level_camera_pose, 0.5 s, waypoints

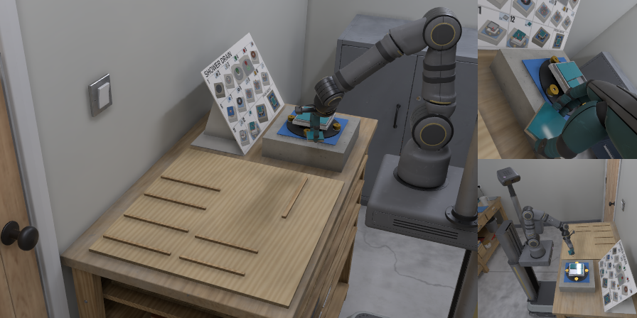R 239 812 1552, -1 100 2, 3 -2 100, 44, tips 12 11 104, 18 67 106, 3 68 105. Base. Camera 947, 1 50 86, 100 -2 0
R560703638499600502503498600044t500500500i500500500m500500500 B500500500

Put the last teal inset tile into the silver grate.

R569698671500600503529497596029t501509499i500493500m500496499
